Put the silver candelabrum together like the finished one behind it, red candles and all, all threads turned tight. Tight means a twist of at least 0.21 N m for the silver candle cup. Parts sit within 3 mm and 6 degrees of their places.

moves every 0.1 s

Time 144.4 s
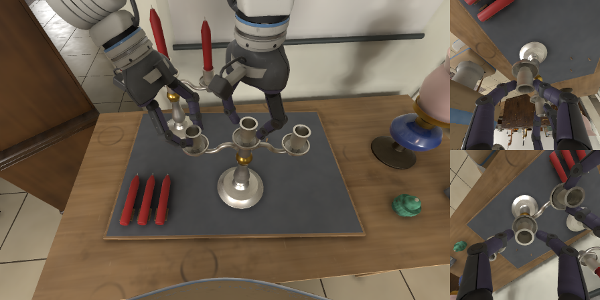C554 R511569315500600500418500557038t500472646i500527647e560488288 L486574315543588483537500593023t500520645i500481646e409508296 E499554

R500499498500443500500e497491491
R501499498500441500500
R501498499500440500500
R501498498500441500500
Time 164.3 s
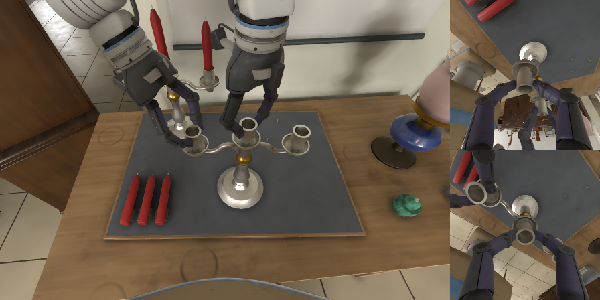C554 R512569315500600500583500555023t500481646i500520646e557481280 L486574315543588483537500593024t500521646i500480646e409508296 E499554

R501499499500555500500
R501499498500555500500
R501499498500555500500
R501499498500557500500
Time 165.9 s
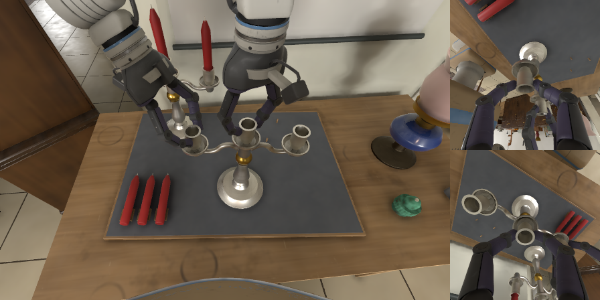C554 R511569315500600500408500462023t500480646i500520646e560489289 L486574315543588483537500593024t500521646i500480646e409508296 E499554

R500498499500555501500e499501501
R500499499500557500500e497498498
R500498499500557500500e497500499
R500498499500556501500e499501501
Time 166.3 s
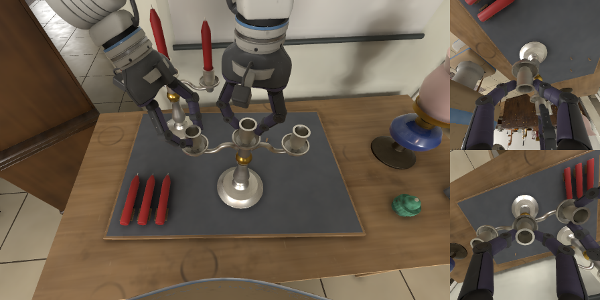C554 R511569315500600500410500543023t500480646i500520646e560489289 L486574315543588483537500593024t500521646i500480646e409508296 E499554

R500498499500557501500
R500498499500544500500e499502502
R500498500500521500500
hold
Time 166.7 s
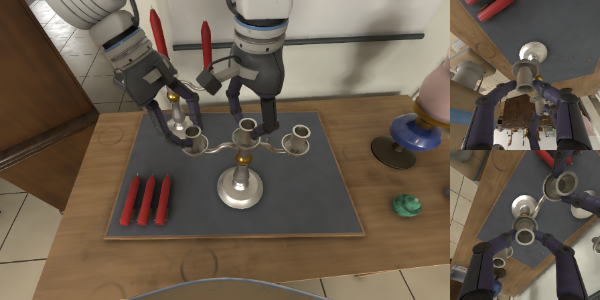C554 R511569315500600500442500581023t500480646i500519646e560490290 L486574315543588483537500593024t500521646i500480646e409508296 E499554

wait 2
Rt500509497i500489496
Rt500501500i500499500
Rt500498500i500502500
Rt500496500i500504500
R501499499t500494499i500507500
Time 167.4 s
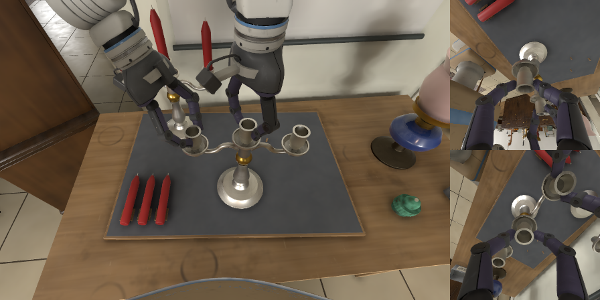C554 R511569316500600500442500581030t500476646i500522646e560490289 L486574315543588483537500593024t500521646i500480646e409508296 E499554

Rt500494499i500505500
Rt500497500
R501499498
R501499498500488500500
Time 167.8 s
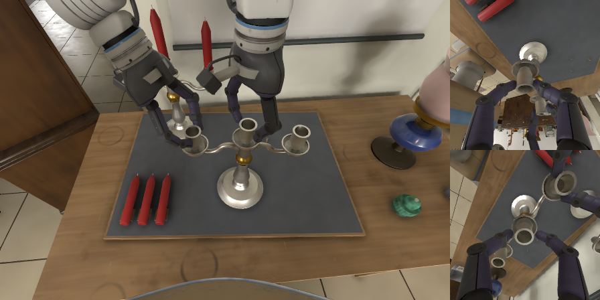C554 R511569315500600500440500580038t500472646i500526646e560490289 L486574315543588483537500593024t500521646i500480646e409508296 E499554

R501499498500465500500
R500499498500449500500
R501500498500445500500e497492491
R501500499500444500500i500501501
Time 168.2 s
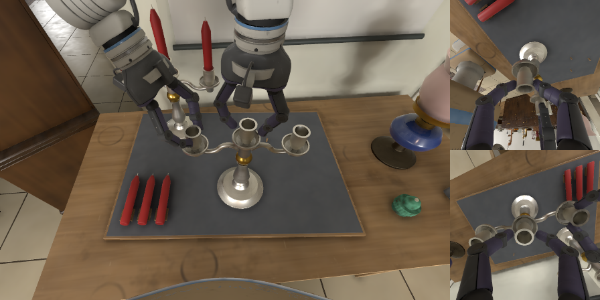C554 R511569315500600500402500520038t500472646i500526646e560487287 L486574315543588483537500593024t500521646i500480646e409508296 E499554

R501499498500442500500
R501499498500443501500
R501499499500444501500e497492491
R501499499501444500500
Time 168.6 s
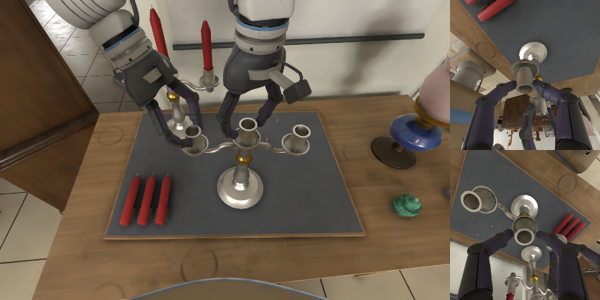C554 R511569315500600500420500440039t500472646i500527647e559483283 L486574315543588483537500593024t500521646i500480646e409508296 E499554

R501499498501442500500
R501499498500443500500
R501498499500443500500
R501499499500443500500e497499498
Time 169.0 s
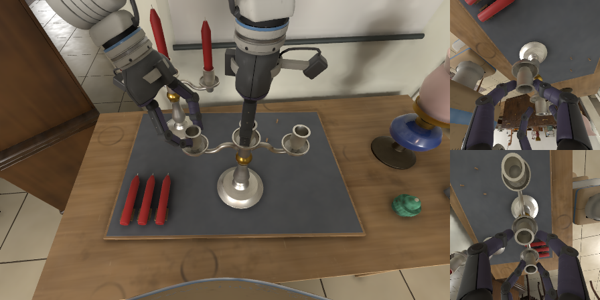C554 R511569315500600500492500400039t500472646i500527647e557480279 L486574315543588483537500593024t500521646i500480646e409508296 E499554

R501499499500443500500
R501499499500443500500e500502501
R501498499501442501500e501502503
R501499499500444501500e501502503
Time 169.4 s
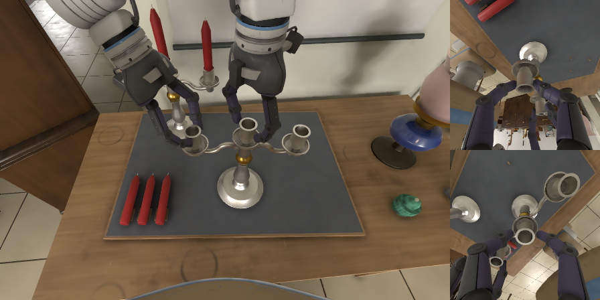C554 R511569315500600500570500429039t500472646i500527647e557480279 L486574315543588483537500593024t500521646i500480646e409508296 E499554

R501499499500444500500e498501501
R501499499501443500500e498502501
R501498499501443500500e500502502
R501499498500442500500e499502502
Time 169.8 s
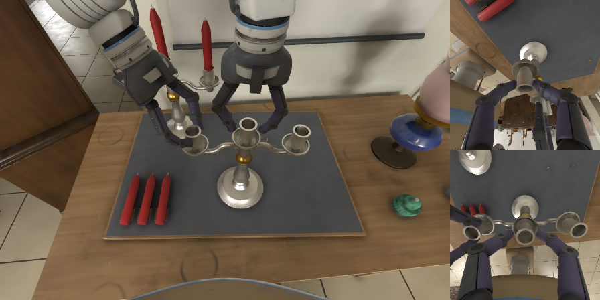C554 R511569315500600500600500505039t500472646i500527647e557480279 L486574315543588483537500593024t500521646i500480646e409508296 E499554

R501499499500443500500e498501501
R501499499500443500500e498501501
R501499499500444500500e499501502
R501499499500457500500
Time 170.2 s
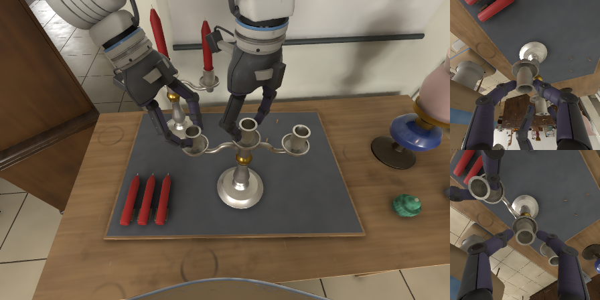C554 R511570315500600500564500577039t500472646i500527647e557480279 L486574315543588483537500593024t500521646i500480646e409509296 E499554

R501499499501478500500
hold
hold
Rt500505500i500494500
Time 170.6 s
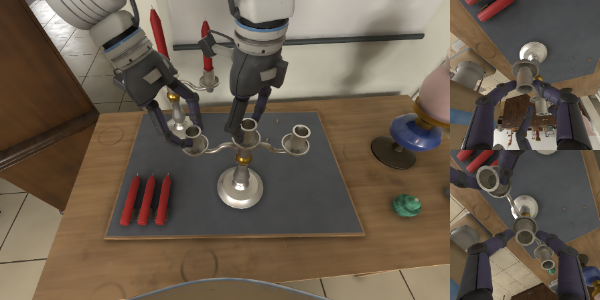C554 R511570315500600500555499583038t500472646i500527647e556480278 L486574315543588483537500593024t500521646i500480646e409508296 E499554

hold
Rt500505500i500494500
Rt500505500i500494500
Rt500505500i500494500
Rt500503500i500499500
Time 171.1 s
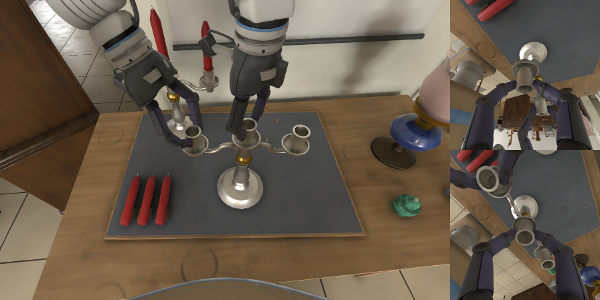C554 R511570315500600500556499583025t500479647i500521648e556480278 L486574315543588483537500593024t500521646i500480646e409508296 E499554

Rt500506497i500490496
Rt500512495i500481492
R501499499500504500500t500517493i500474488
R500498499500523501500
R500498498500544501500i500476490
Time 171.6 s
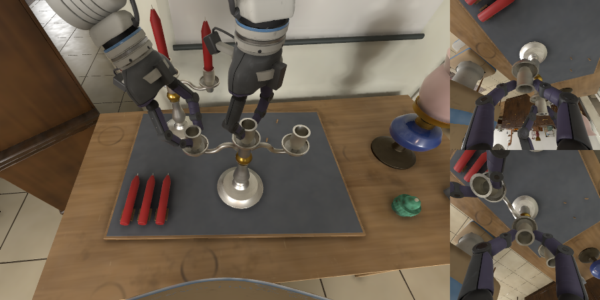C554 R511570315500600500573500568022t500480646i500519646e557480279 L486574315543588483537500593024t500521646i500480646e409508296 E499554

R501498498499555500500
R500498498499556500500
R500498498500556500500
R500498498500557500500
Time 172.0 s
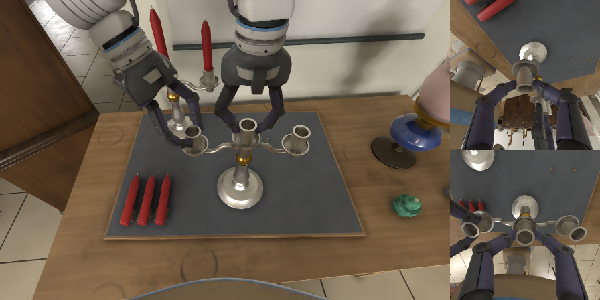C554 R511570315500600500600500491022t500480646i500519646e559484283 L486574315543588483537500593024t500521646i500480646e409508296 E499554

R500498498500556500500
R500498498500557500500
R500498498500556500500
R500498498500557500500
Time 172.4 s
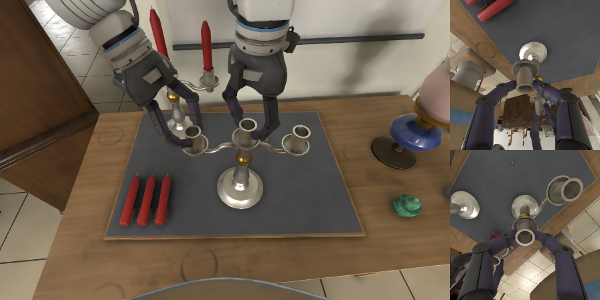C554 R511570315500600500559500420022t500480646i500519646e560488288 L486574315543588483537500593024t500521646i500480646e409508296 E499554

R500498498500557500500e499508506
R500498498500556500500e498504503
R499498498500556500500e498501501
R499498498500556500500e498501500
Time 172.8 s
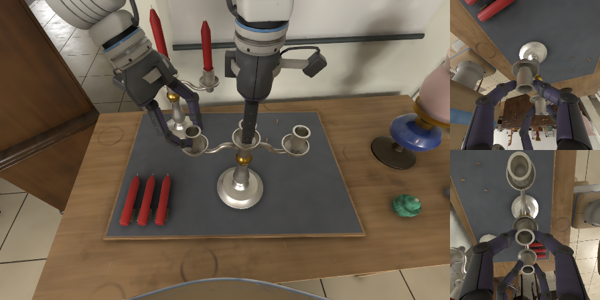C554 R511570315500600500480500402022t500480646i500519646e561489289 L486574315543588483537500593024t500521646i500480646e409508296 E499554

R500498499500556500500e498501500
R500498499500557501500e499501500
R499498499500556501500e499501501
R500498499500557500500e498500500
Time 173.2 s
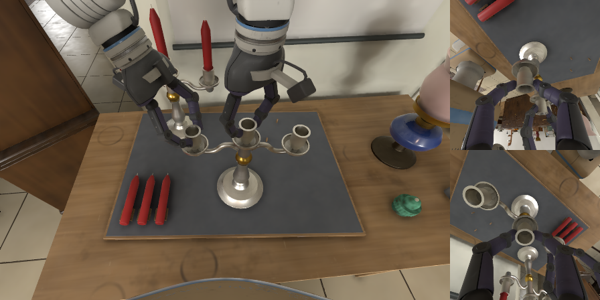C554 R511570315500600500413500450022t500480646i500519646e561489289 L486574315543588483537500593024t500521646i500480646e409508296 E499554

R500498499500557500500e498500500
R500498499500557500500e498501500
R500498499500556501500e499500500
R500498499500556501500e499501501
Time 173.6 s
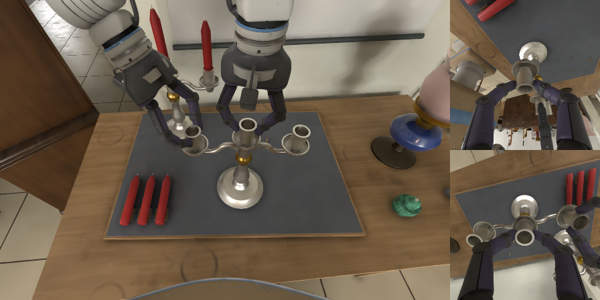C554 R511570315500600500405500532022t500480646i500519646e561489289 L486574315543588483537500593024t500521646i500480646e409508296 E499554

R500498499500556500500e498502501
R500498499500552500500
R500498499500532500500
R501498499500512501500
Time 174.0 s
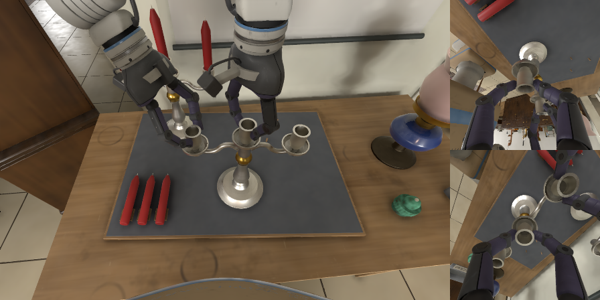C554 R511570315500600500440500580022t500480646i500519646e560491290 L486574315543588483537500593024t500521646i500480646e409508296 E499554

hold
R500498499500500500500
hold
hold
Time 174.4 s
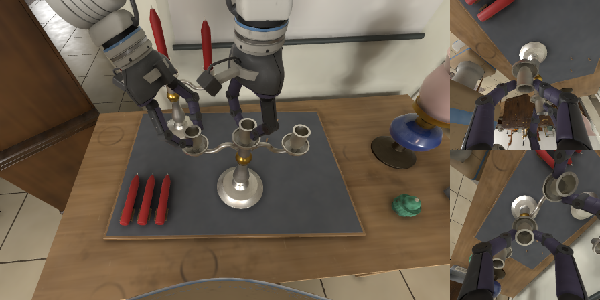C554 R511570315500600500441500580024t500479646i500519647e560491291 L486574315543588483537500593024t500521646i500480646e409508296 E499554

Rt500513495i500482493
Rt500504499i500494498
Rt500499500i500501500
Rt500497500i500503500
Rt500496500i500505500
Rt500494500i500508500
Ri500506500
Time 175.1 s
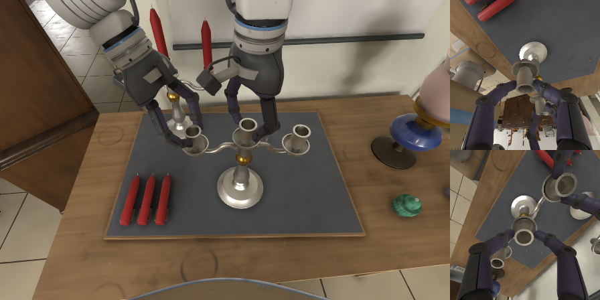C554 R511569315500600500440500580035t500473646i500525647e560491290 L486574315543588483537500593024t500521646i500480646e409508296 E499554

Rt500498500
R501499498500496500500
R501499498500476500500e499495496
R501499499500454500500
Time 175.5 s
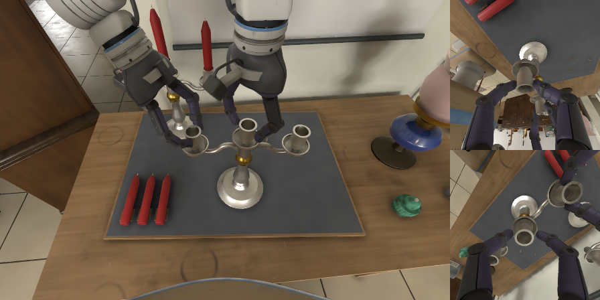C554 R511570315500600500423500564039t500472646i500527647e560490290 L486574315543588483537500593024t500521646i500480646e409509296 E499554

R501498499501444500500
R501499498500442500500
R501499498500441500500e497491490
R501499498500440500500
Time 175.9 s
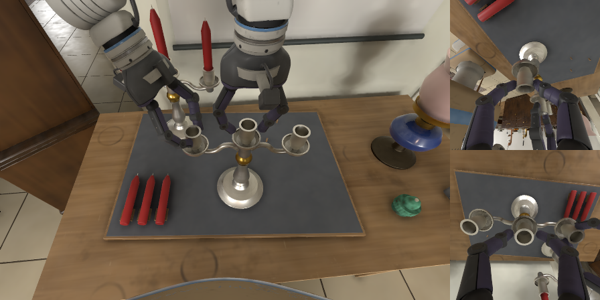C554 R511570315500600500402500482039t500472646i500527647e560486286 L486574315543588483537500593024t500521646i500480646e409508296 E499554

R501498498500442500500
R501498499500442501500
R501499499500442501500e495493490
R501499499500442500500
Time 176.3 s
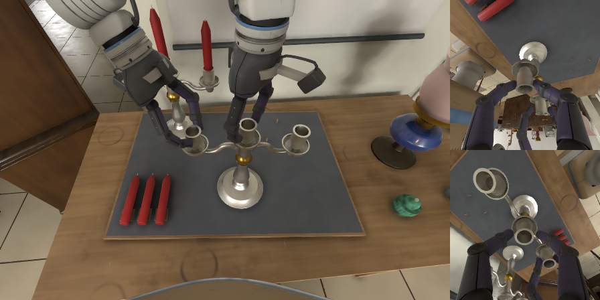C554 R511569315500600499450499413039t500472646i500527647e558482282 L486574315543588483537500593024t500521646i500480646e409508296 E499554

R501498499501441500500
R501498499501441501500e497497496
R501499499500442501500e499500500
R501499499500442500500e499502502
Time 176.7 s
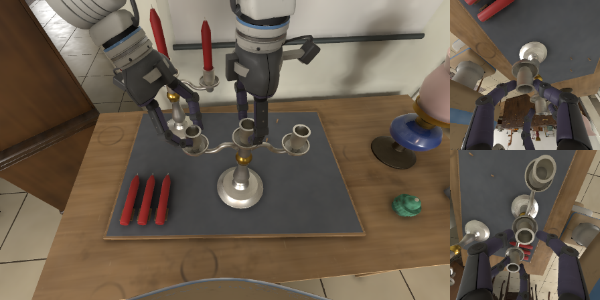C554 R511569315500600499534499406039t500472646i500527647e557480279 L486574315543588483537500593024t500521646i500480646e409508296 E499554

R501499499501441500500
R501499499501440500500e498501501
R501499498500441500500e499502504
R500499499500442500500e499502503
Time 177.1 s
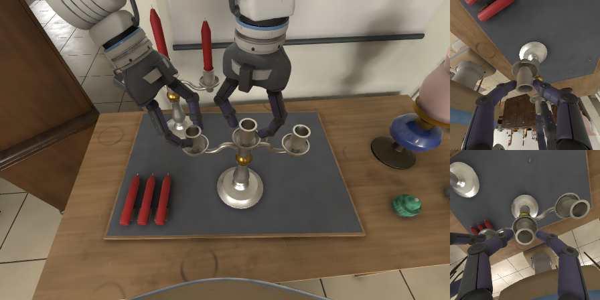C554 R511570315500600499594500467039t500472646i500527647e557480279 L486574315543588483537500593024t500521646i500480646e409509296 E499554

R500499499501441500500e499502501
R501499499501441500500e499502501
R501498499500442500500e499501501
R501499499500445500500e499501502
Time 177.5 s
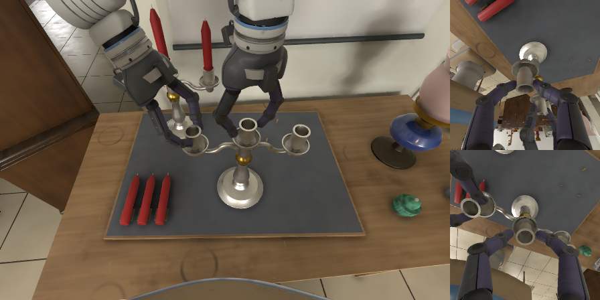C554 R511569315500600500587500550039t500472646i500527647e556480279 L486574315543588483537500593024t500521646i500480646e409508296 E499554

R501499499500465500500
hold
hold
hold
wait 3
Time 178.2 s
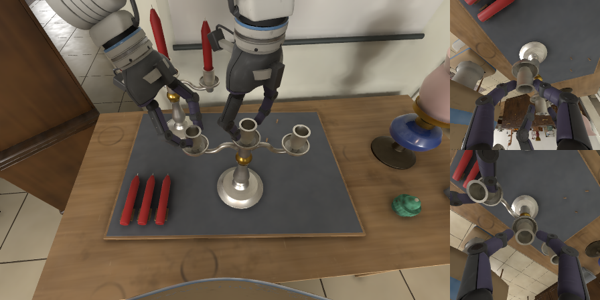C554 R511569315500600500574500567039t500472646i500527647e556480279 L486574315543588483537500593024t500521646i500480646e409508296 E499554

Rt500513500i500488500
hold
Rt500506500i500494500
Rt500507497i500490496
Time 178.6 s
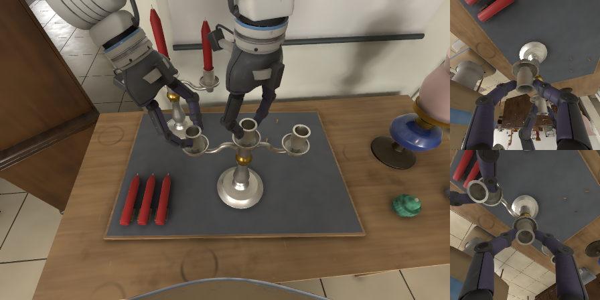C554 R511569315500600500574500567025t500479647i500521648e556480279 L486574315543588483537500593024t500521646i500480646e409508296 E499554

Rt500516492i500475488
Rt500525487i500465481
R500499499500508500500t500525487i500465481
R500498499500523500500t500527487i500463480
